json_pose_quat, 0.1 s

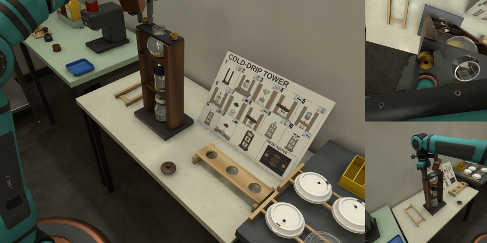R 725 -14 401, 0 0 -100, 22 -98 0, 25. Base. Camera -48 -600 804, 65 37 -67, 50 -87 0
{"arm": {"position": [0.725, -0.014, 0.401], "rotation": [0.001, 0.994, 0.109, -0.002], "gripper": 0.025}, "base": [0.000, 0.000, 0.000]}

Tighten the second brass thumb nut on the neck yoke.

{"arm": {"position": [0.724, -0.013, 0.402], "rotation": [0.001, 0.987, 0.159, -0.002], "gripper": 0.019}}
